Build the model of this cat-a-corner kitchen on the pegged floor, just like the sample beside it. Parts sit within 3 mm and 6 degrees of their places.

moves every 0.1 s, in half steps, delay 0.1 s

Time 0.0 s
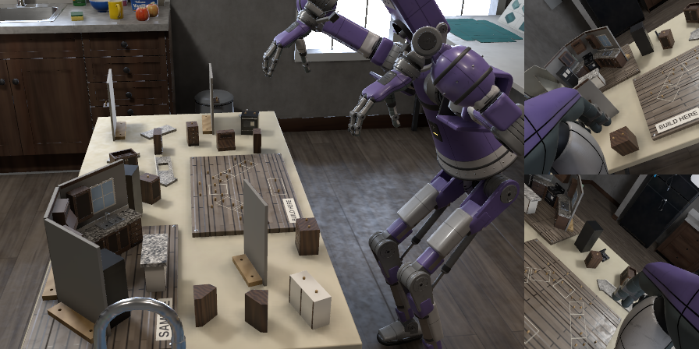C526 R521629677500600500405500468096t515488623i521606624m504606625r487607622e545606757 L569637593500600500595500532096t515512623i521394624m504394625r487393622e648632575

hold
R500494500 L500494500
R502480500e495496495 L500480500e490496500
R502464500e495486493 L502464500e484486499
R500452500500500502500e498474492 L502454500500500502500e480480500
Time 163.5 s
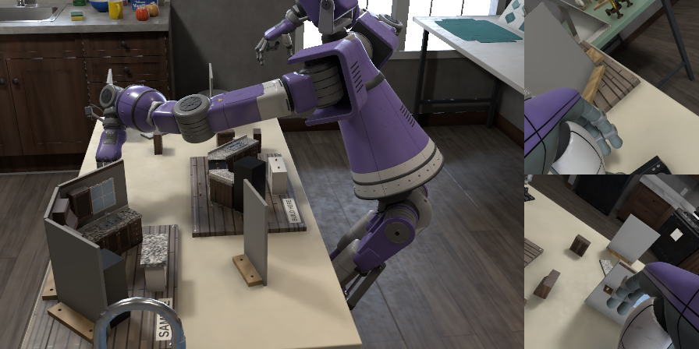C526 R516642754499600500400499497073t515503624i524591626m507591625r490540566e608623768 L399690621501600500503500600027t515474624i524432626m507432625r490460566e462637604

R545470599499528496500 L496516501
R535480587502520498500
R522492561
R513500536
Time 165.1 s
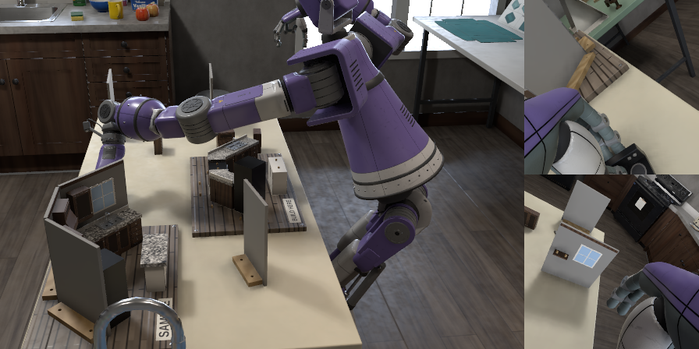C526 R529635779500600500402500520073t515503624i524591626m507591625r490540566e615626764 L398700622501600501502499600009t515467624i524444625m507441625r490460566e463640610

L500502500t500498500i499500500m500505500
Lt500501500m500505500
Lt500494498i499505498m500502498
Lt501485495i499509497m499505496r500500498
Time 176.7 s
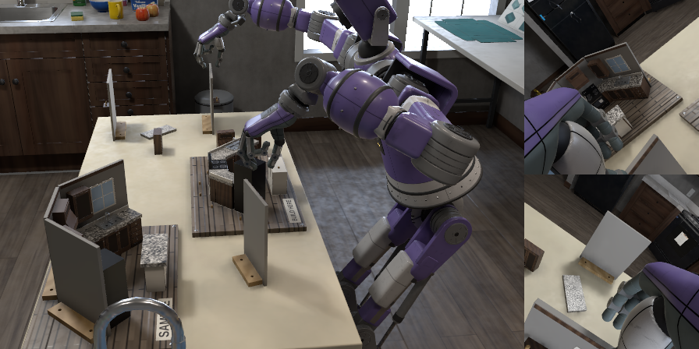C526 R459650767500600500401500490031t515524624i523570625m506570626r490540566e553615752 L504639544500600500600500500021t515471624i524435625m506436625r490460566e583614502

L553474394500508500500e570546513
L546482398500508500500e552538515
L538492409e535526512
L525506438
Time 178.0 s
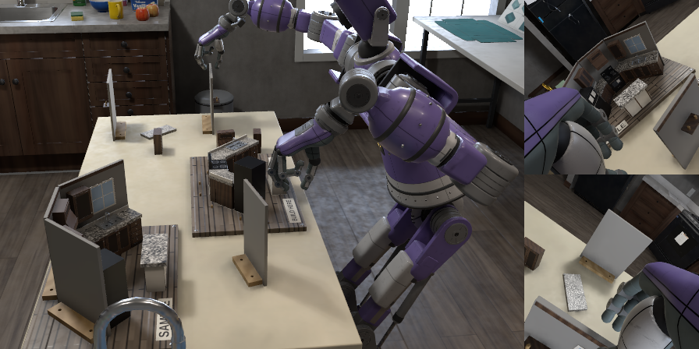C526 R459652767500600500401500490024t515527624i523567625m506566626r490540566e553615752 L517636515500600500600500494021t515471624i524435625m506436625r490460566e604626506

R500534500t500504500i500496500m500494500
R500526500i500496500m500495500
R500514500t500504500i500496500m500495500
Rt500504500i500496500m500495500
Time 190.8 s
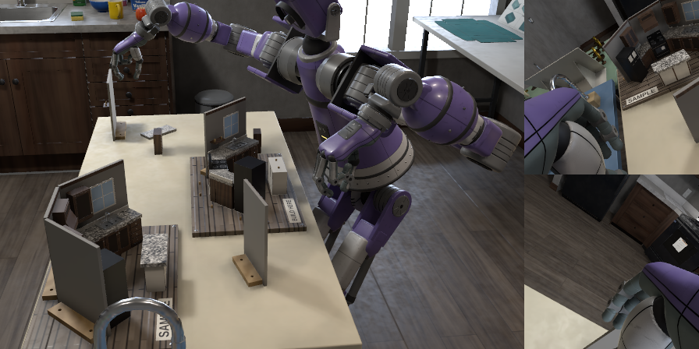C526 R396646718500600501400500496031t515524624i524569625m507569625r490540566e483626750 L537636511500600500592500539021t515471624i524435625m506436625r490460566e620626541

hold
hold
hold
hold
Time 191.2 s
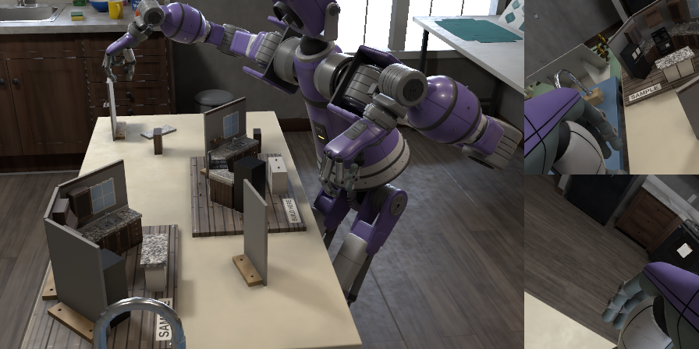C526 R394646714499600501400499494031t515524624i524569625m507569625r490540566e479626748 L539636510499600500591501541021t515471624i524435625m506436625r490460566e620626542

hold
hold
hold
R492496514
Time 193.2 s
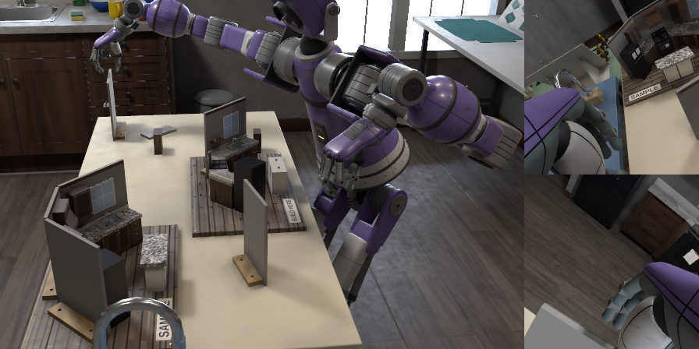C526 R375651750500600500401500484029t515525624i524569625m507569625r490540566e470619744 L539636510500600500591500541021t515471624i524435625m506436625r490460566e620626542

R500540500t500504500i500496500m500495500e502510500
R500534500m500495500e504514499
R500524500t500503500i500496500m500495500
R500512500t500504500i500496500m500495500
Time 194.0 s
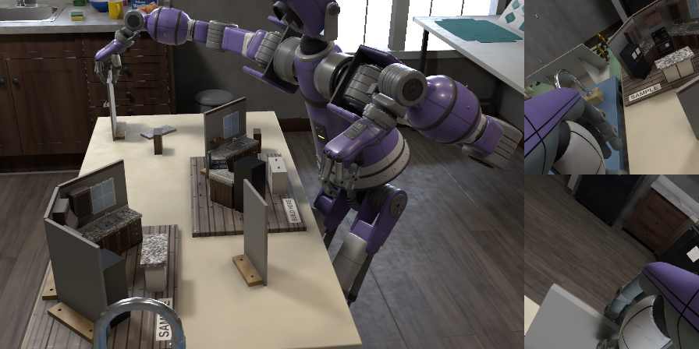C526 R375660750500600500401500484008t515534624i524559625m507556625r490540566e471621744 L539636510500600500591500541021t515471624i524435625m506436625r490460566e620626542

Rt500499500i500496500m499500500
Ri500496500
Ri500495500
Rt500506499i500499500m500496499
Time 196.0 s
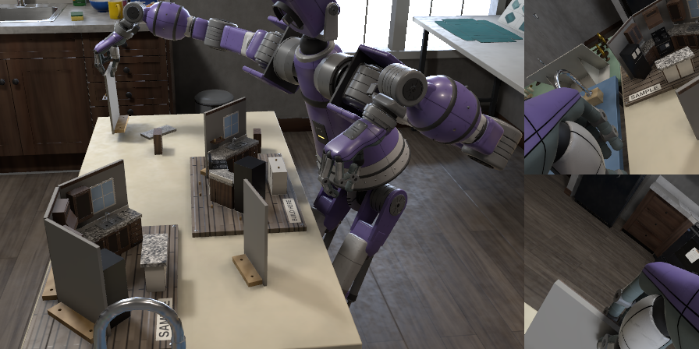C526 R375654750500600500401500484001t516537624i524554625m505553625r490542557e470620744 L539636510500600500591500541021t515471624i524435625m506436625r490460566e620626542

hold
Rr500498501
hold
hold
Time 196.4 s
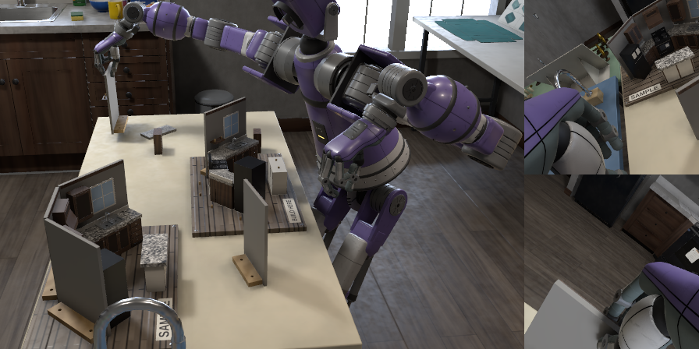C526 R375654750500600500401500484001t516537624i524554625m505553625r490539558e470620744 L539636510500600500591500541021t515471624i524435625m506436625r490460566e620626542

hold
hold
hold
R501490496
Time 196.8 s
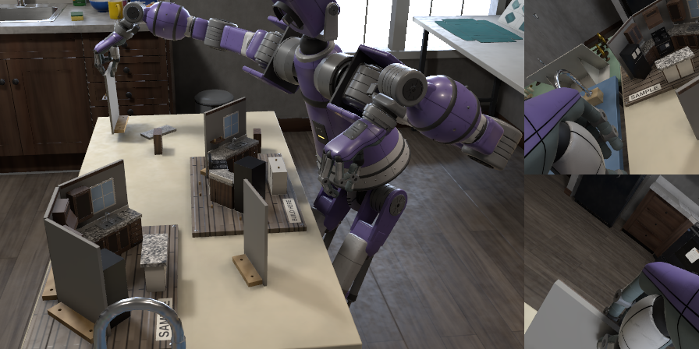C526 R375654750500600500401500484001t516537624i524554625m505553625r490538559e470620744 L539636510500600500591500541021t515471624i524435625m506436625r490460566e620626542

R502482491
R506482477
R507484462
R511486443
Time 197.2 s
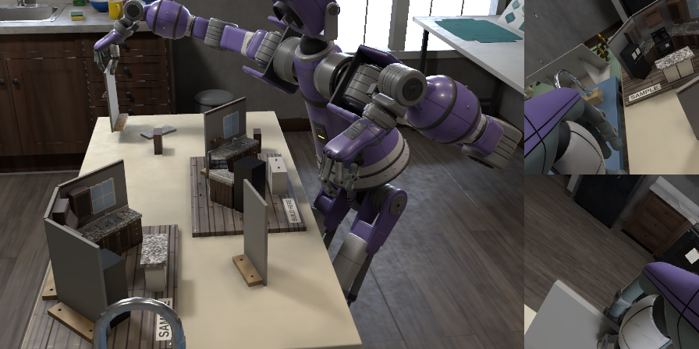C526 R376651748500600500401500484001t516537624i524554625m505553625r490538559e470620744 L539636510500600500591500541021t515471624i524435625m506436625r490460566e620626542

R514486426
R516484413
R517484405
R517484405
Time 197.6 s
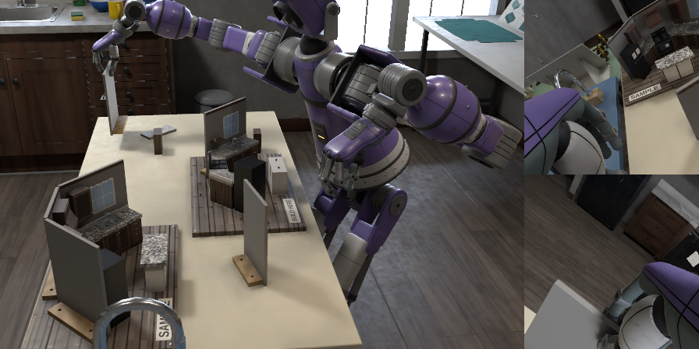C526 R379648732500600500401500484001t516537624i524554625m505553625r490538559e473621745 L539636510500600500591500541021t515471624i524435625m506436625r490460566e620626542

R517484405500498500500
R518486405500494500500
R518486405500486500500
R516486413500470500500
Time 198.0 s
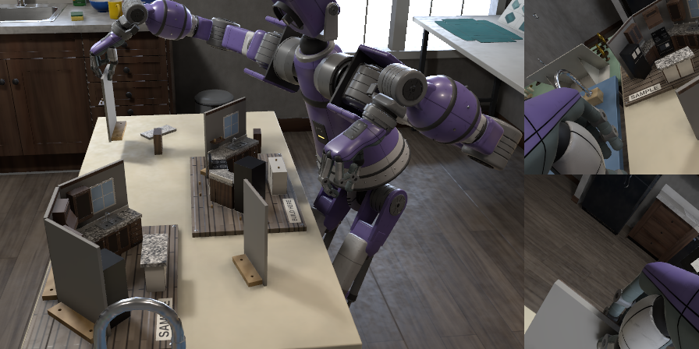C526 R382645711500600501402500482001t516537624i524554625m505553625r490538559e471619745 L539636510500600500591500541021t515471624i524435625m506436625r490460566e620626542

R513488428498456498500
R511490441498450498500
R508492448500446500500
R509492449500446500500
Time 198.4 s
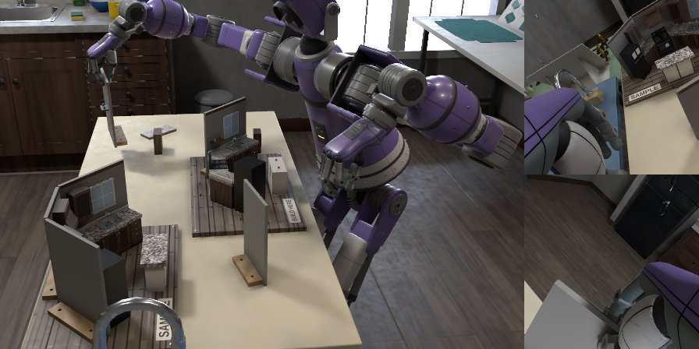C526 R385643694500600500411500455001t516537624i524554625m505553625r490538559e467617742 L539636510500600500591500541021t515471624i524435625m506436625r490460566e620626542

R509492449498448500500
R509492451498448500500
R509492451500446500500
R509492451500448500500
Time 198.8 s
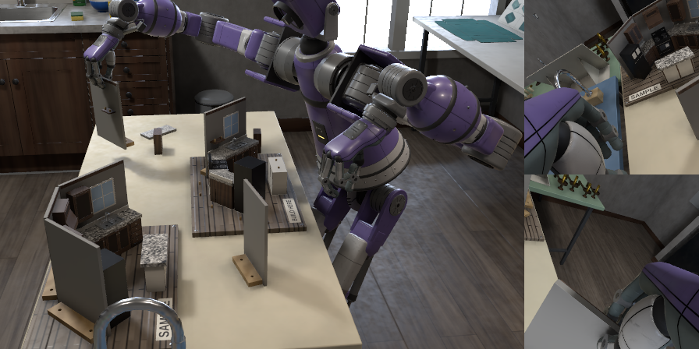C526 R387641683500600500436500423001t516537624i524554625m505553625r490538559e462614738 L539636510500600500591500541021t515471624i524435625m506436625r490460566e620626542

R509492449500446500500e467474468 Le500500498
R509492449500446500500e468472461
R509490451498448500500e465472458
R511494449500446500500e462480452
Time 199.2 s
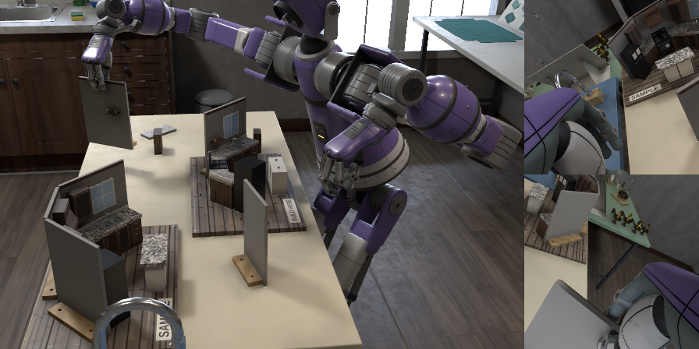C526 R389639672499600500472500404001t516537624i524554625m505553625r490538559e455609731 L539636510500600500591501541021t515471624i524435625m506436625r490460566e620626542

R509490449500446500500e463480446
R509494451500446500500e465482444
R511492449500446500500e466480437
R513492449500448500500
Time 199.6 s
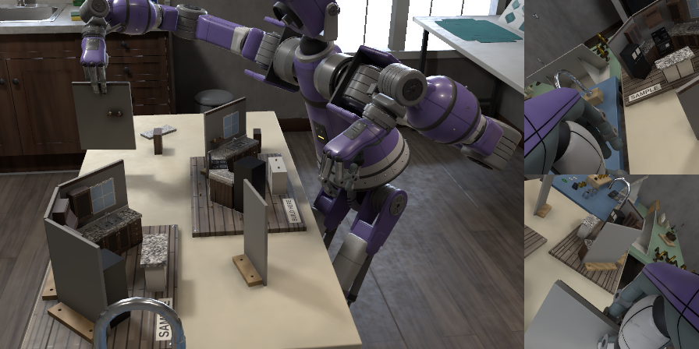C526 R391638661500600499513499401001t516537624i524554625m505553625r490538559e447604720 L539636510500600500591500541021t515471624i524435625m506436625r490460566e620627542

R513494451500446500500
R515492450500446500500
R517494452500446500500
R520494453500446500500
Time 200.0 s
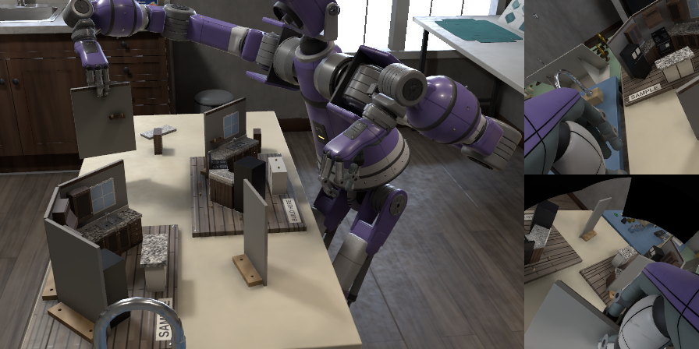C526 R394636650500600499551499414001t516537624i524554625m505553625r490538559e440601705 L539636510500600500591500541021t515471624i524435625m506436625r490460566e620627542

R522496455500448500500
R524496457500448500500e491492432
R526496456500448500500e493488432
R529496460500450500500e497488440
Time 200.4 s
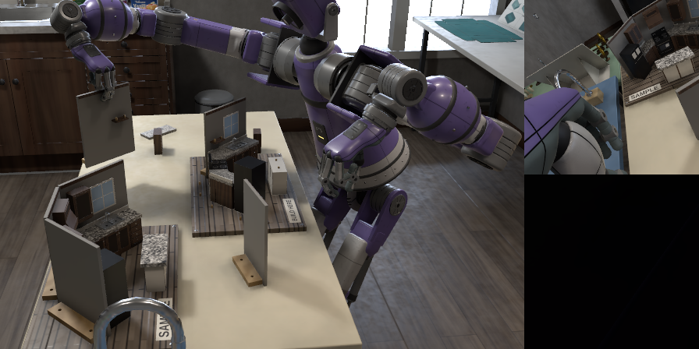C526 R398636640500600499581499441001t516537624i524554625m505553625r490538559e436600689 L539636510500600500591500541021t515471624i524435625m506436625r490460566e620627542

R528498464500452500500e502486447
R527498470502456500500e504478455 Le500500498
R527498472500460500500e509470460
R530500474500460500500e513462463
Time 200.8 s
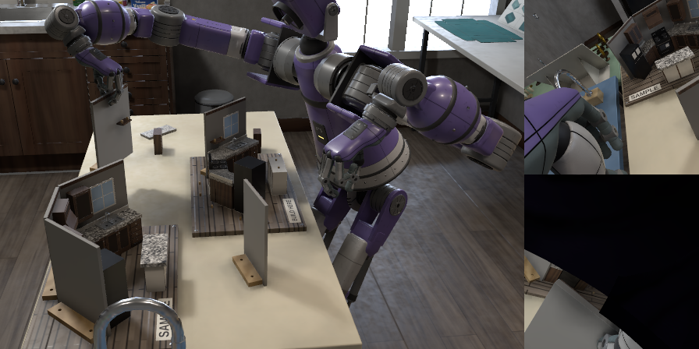C526 R404635632501600499597499475001t516537624i524554625m505553625r490538559e436597677 L539636510500600500591500541021t515471624i524435625m506436625r490460566e620627542

R534500473500458500500e513462461
R538500472500452500500e517462460
R541502472500448500500e519464462
R544502473500448500500e518468468
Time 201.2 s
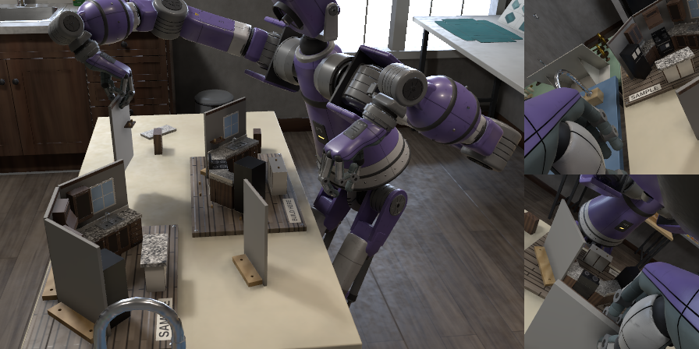C526 R412635626501600499600499508001t516537624i524554625m505553625r490538559e439589669 L539636510500600500591500541021t515471624i524435625m506436625r490460566e620627542

R545502477500448500500e514478479
R545502481500448498500e512480479
R546504483502448498500
R550504484500448500500
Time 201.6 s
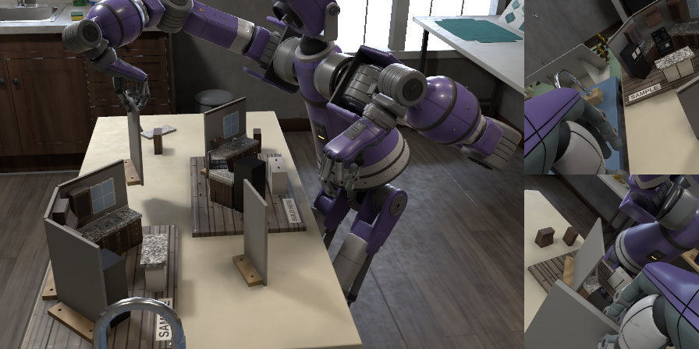C526 R421636621502600500589498546001t516537624i524554625m505553625r490538559e443583663 L539636510500600500591500541021t515471624i524435625m506436625r490460566e620627542

R554506484500450500500
R566506481500454500500e500502498
R578508481500460500500e500502498
R586510482500476498500e505494493
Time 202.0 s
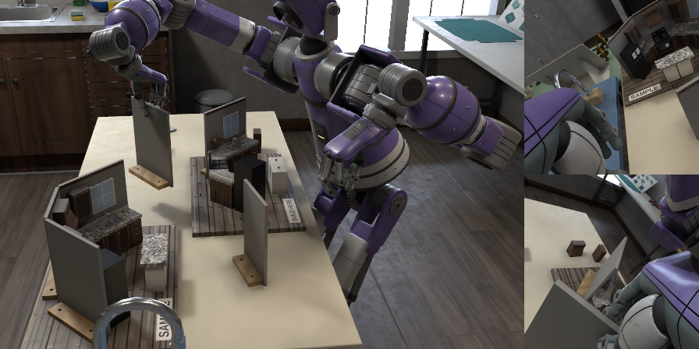C526 R434638617502600501565498576001t516537624i524554625m505553626r490538559e444581662 L539636510500600500591500541021t515471624i524435625m506436625r490460566e620627542

R592510478e511486486
R597510477e514484479
R596512478e514486477
R594514478e515490471
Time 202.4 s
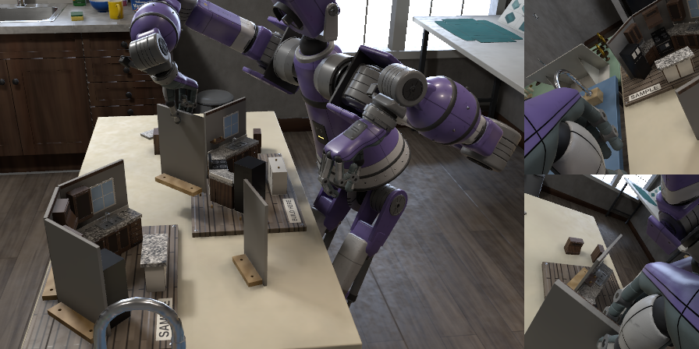C526 R454640612502600501556498583001t516537624i524554625m505553625r490538559e446579659 L539636510500600500591500541021t515471624i524435625m506436625r490460566e620627542

R590514479e516492468
R578514481e510502469
R564516484e501518471
R545520489e496522478
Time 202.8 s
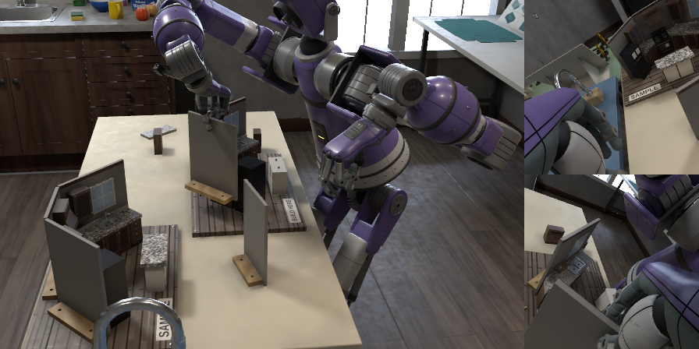C526 R473643608502600501556498583001t516537624i524554625m505553626r490538559e449577652 L539636510500600500591500541021t515471624i524435625m506436625r490460566e620627542

R529520492
R517524495500500500500
R508526498
R502524500
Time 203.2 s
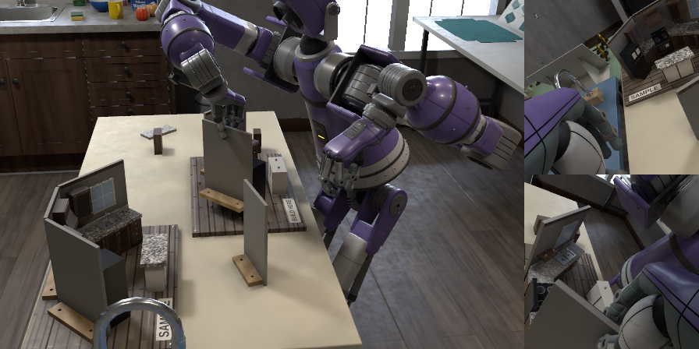C526 R481648606502600501556498583001t516537624i524554625m505553625r490538559e449581648 L539636510500600500591500541021t515471624i524435625m506436625r490460566e620627542

R500518500
R500510500
hold
hold
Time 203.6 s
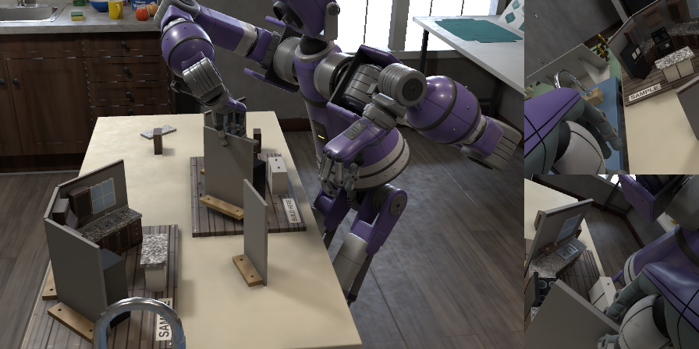C526 R481652606502600501556498583001t516537624i524554625m505553626r490538559e448583647 L539636510500600500591500541021t515471624i524435625m506436625r490460566e620627542

hold
R500500502
R503504506498500500500
R505506507
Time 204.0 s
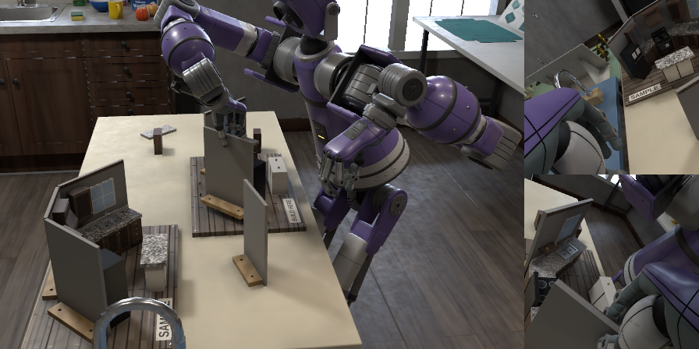C526 R481652606502600501556498583001t516537624i524554625m505553626r490538559e448583647 L539636510500600500591500541021t515471624i524435625m506436625r490460566e620627542

R507506507
R505506505
R502508502e502500498
R500508500e500500500
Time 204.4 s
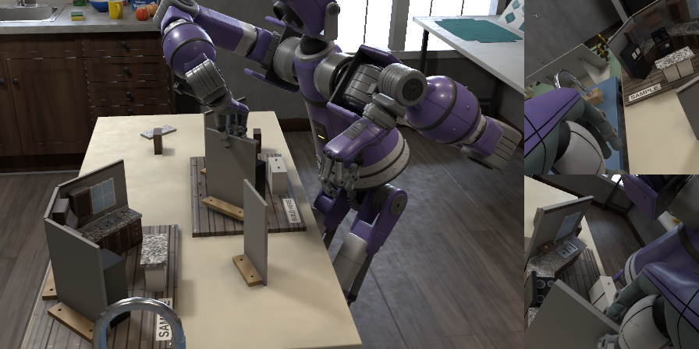C526 R482654607502600500556499583001t516537624i524554625m505553625r490538559e447583648 L539636510500600500591500541021t515471624i524435625m506436625r490460566e620627542

R500508500
R500510500
R500512500
R500508500
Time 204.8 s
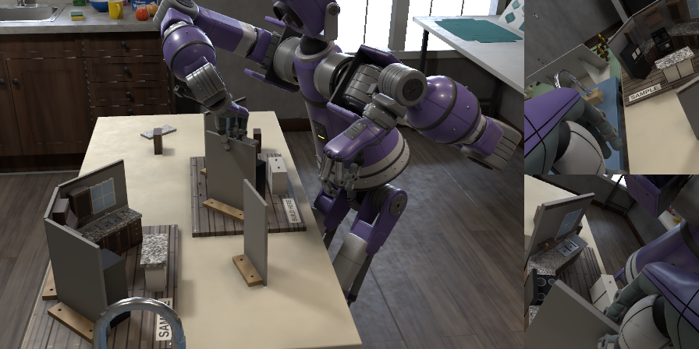C526 R482656607502600500556499583001t516537624i524554625m505553626r490538559e447584648 L539636510500600500591500541021t515471624i524435625m506436625r490460566e620627542

hold
R500500500
hold
R500500500
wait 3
Rt500512496i499494498m500494497 Lt500505500i500495500m500495500
R500498500t501500500i500499500m500499500
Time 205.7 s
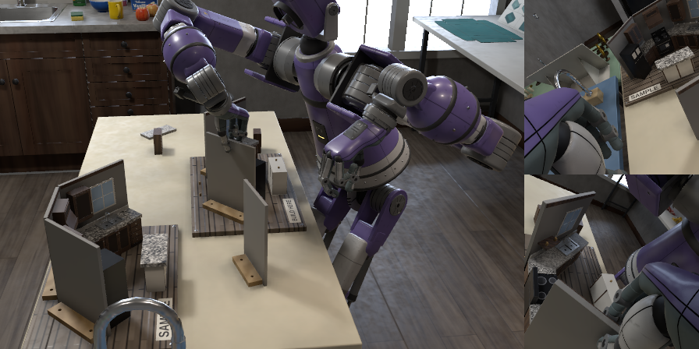C526 R482657607502600500556499583001t516537624i524554625m505553625r490538559e447585648 L539636510500600500591500541021t515471624i524435625m506436625r490460566e620627542

Rt500499500i500501500m500501500
R500498500t500499500i500502500m500502500 L498498500m500498500
R500488500t500499500i500502500m500502500 L492490500500496500500
R500478500t500498500i500503500m500503500 L482482499500488500500e494476489
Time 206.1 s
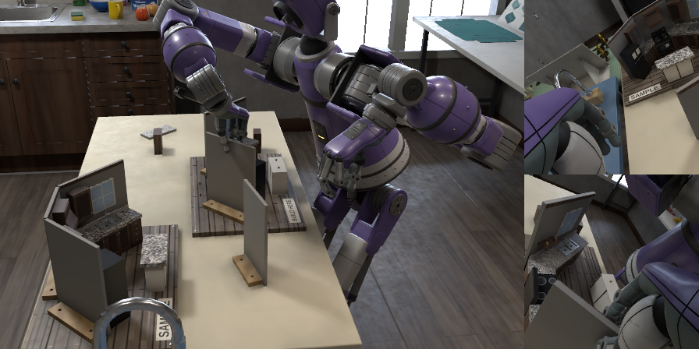C526 R482657607502600500556499583006t516535625i524556626m505554626r490538559e447585648 L539636510500600500591500541031t515476624i524430625m506431625r490460566e620627542

R500464500498500500500t499493500i500508500m500509500r500501503 L465484499500474500500
R498452502t499494500r500501504 L449490498500464500500
R495444507500508500500t499497500m501506500r500502506e505474524 L440494497500458500500
R490438510500518500500i499502500e503470536 L440496497500458500500
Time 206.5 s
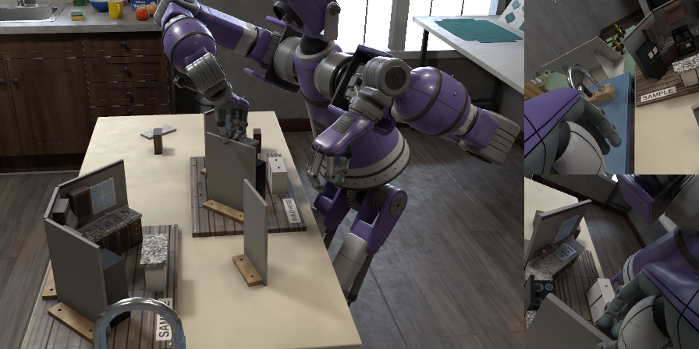C526 R482649607502600500556499583018t515529625i524563626m505562626r490538561e447582650 L532632510500600500583500556031t515476624i524430625m506430625r490460566e616620538

R482440524500538500500r500501503e483490562 L453498499500468500500
R474448535502554500500e469510585 L467500500500482500500
R466458545502564498500e468522598 L482500501498492500500
R461466550500568500500e470530612
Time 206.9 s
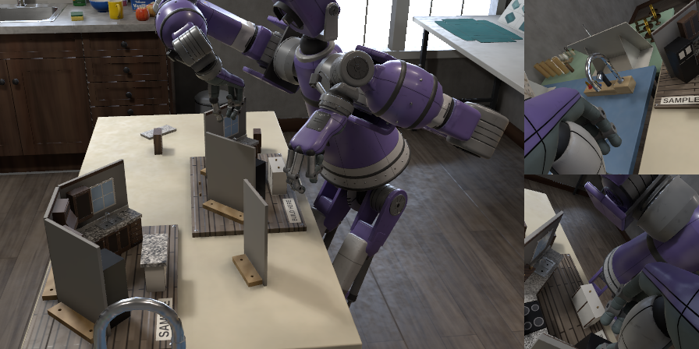C526 R479636612501600499576499565020t515529625i523564626m506564626r490540565e445579663 L521632510500600500567500574031t515476624i524430625m506430625r490460566e607614531

R461476552500568500500e477538614 L500500500500500500500
R459486553500568500500e489538614 L502500500
R457492553502568500500e503532611
R459492553502568500500e510538608
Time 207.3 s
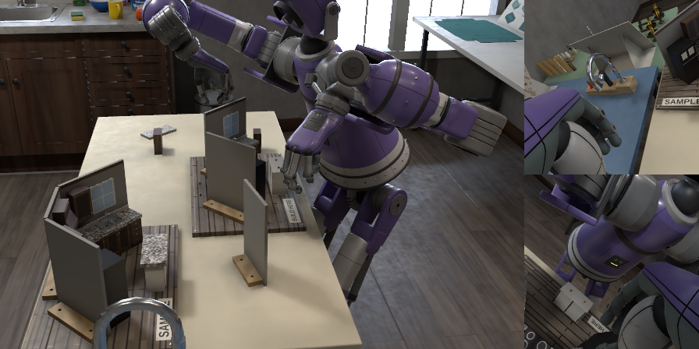C526 R470631623501600498598499519020t515529625i523564626m506564626r490540565e440586688 L521632510500600500566500575031t515476624i524430625m506430625r490460566e606614531

R459496553500566500500
R458498555500568500500
R458498555502568500500
R459500553502566500500
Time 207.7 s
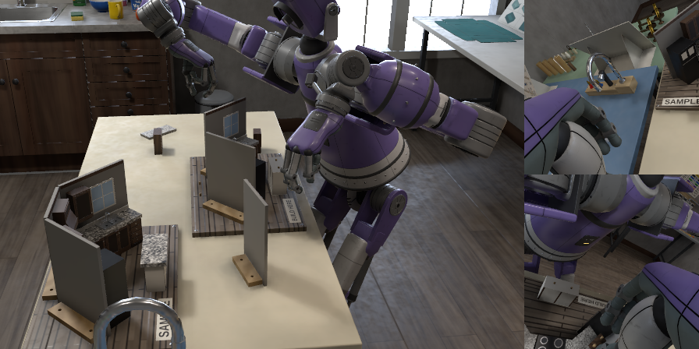C526 R461630636500600498594499467020t515529625i523564626m506564626r490540565e445595712 L521632510500600500566500575031t515476624i524430625m506430625r490460566e606614531

R457500553500566500500
R457500553500568500500
R459500553502568500500
R459500553502566500500
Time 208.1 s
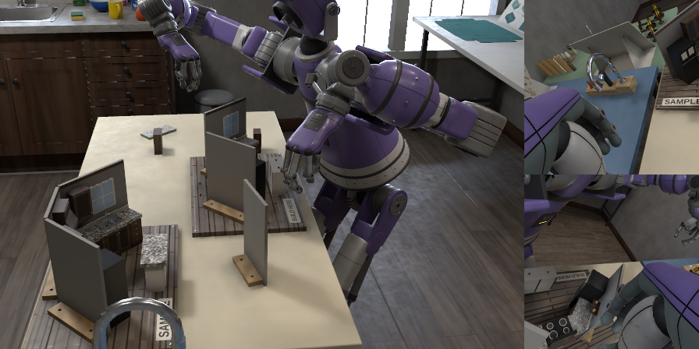C526 R451630647500600498565499424020t515529625i523564626m506564626r490540565e455605730 L521632510500600500566500575031t515476624i524430625m506430625r490460566e606614531

R457500553500566500500
R458500555500568500500
R458500555502568500500
R458500555502568500500
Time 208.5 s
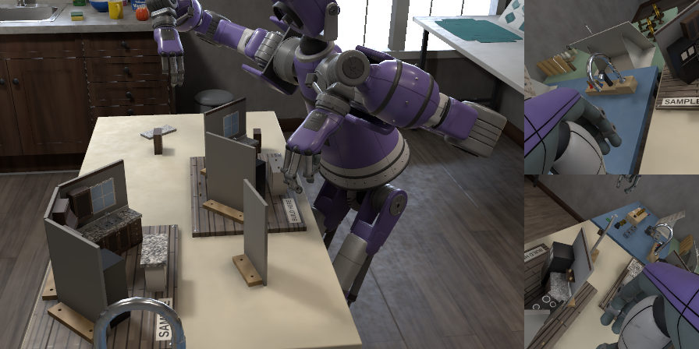C526 R442630659500600498520499402020t515529625i523564626m506564626r490540565e465615741 L521632510500600500566500575031t515476624i524430625m506430625r490460566e606614531

R457502553502568500500
R459504553500566500500
R459506553500566500500
R457508553502566500500
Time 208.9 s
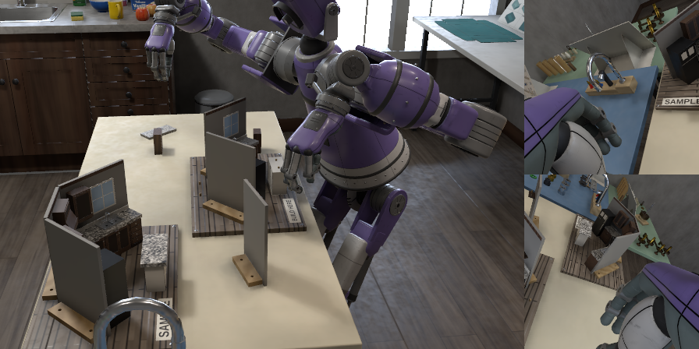C526 R433630671500600499468499405020t515529625i523564626m506564626r490540565e474621746 L521632510500600500566500575031t515476624i524430625m506430625r490460566e606614531

R456512555502558500500
R456518555500546500500
R469522541500528500500
R484522521
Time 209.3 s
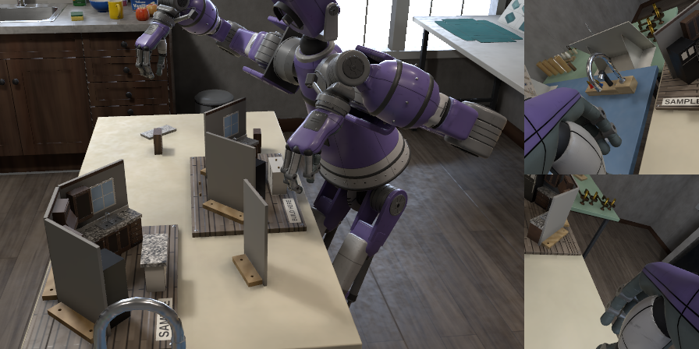C526 R424633684501600499431500427020t515529625i523564626m506564626r490540565e480625749 L521632510500600500566500575031t515476624i524430625m506430625r490460566e606614531

R493514507502502502500
hold
hold
hold
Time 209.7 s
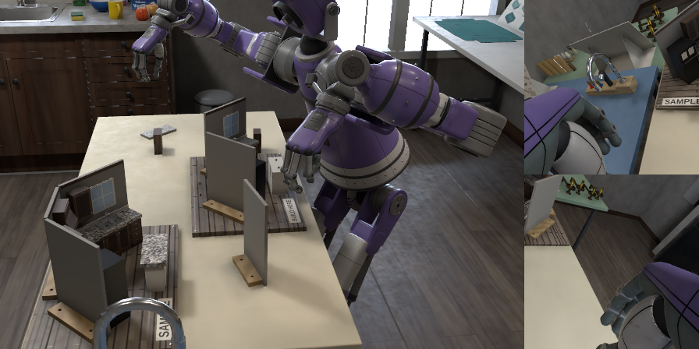C526 R421636687500600500428500431020t515529625i523564626m506564626r490540565e482625750 L521632510500600500566500575031t515476624i524430625m506430625r490460566e606614531

B500500499
B496501492
B488503479
B480505464
B474508450
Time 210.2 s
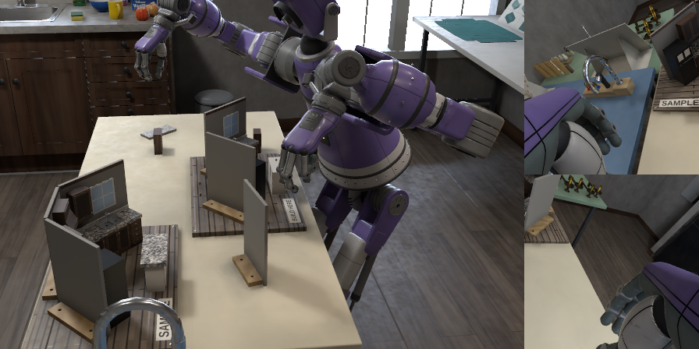C526 R424636691500600500426500433020t515529625i523564626m506564626r490540565e487625752 L518632511500600500568500573031t515476624i524430625m506430625r490460566e605614530

B469509440
B465510433
B463511430
B463512430
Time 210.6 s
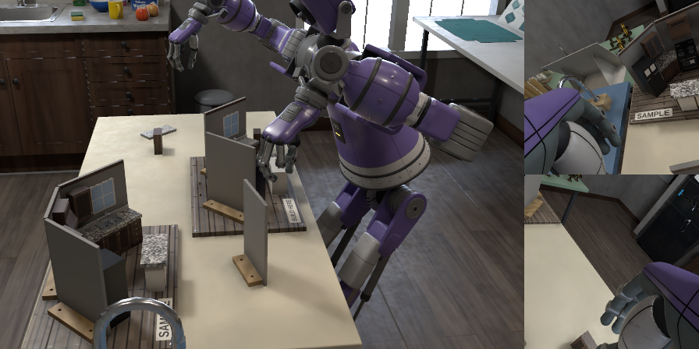C526 R447636716500600500415500447020t515529625i523564626m506564626r490540565e520625766 L509632523500600500580500560031t515476624i524430625m506430625r490460566e597614526

B466511435
R498500498500500500500 B469509441
B476507453
B482505464
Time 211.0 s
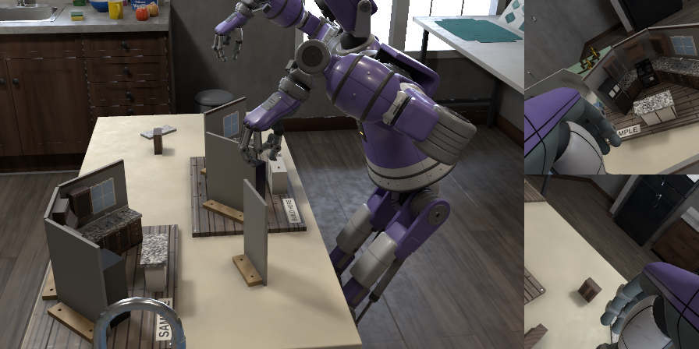C526 R480636739499600500406499465020t515529625i523564626m506564626r490540565e560625774 L501632538500600500590500543031t515476624i524430625m506430625r490460566e587614524

B490503479
hold
R496502499
hold
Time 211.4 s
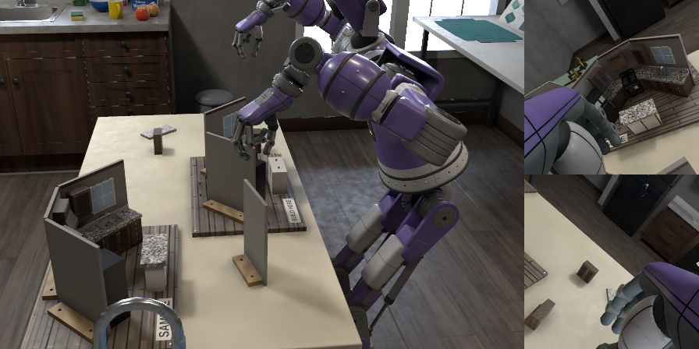C526 R492636746499600500404499472020t515529625i523564626m506564626r490540565e575626774 L498632544500600500593500536031t515476624i524430625m506430625r490460566e583614523

hold
hold
hold
hold
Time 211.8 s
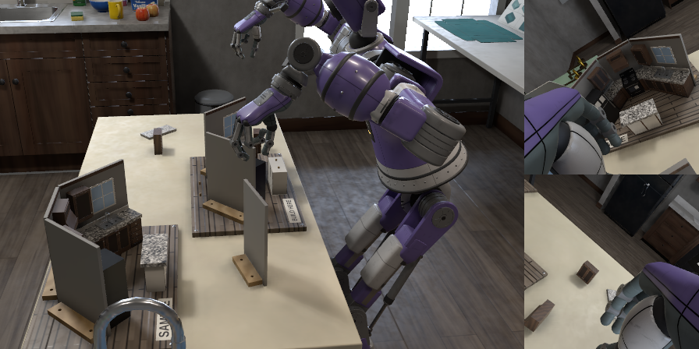C526 R491636746500600500404500472020t515529625i523564626m506564626r490540565e574625774 L498632543500600500593500536031t515476624i524430625m506430625r490460566e583614523

L500516502
L503536504
L502562502
L500578500
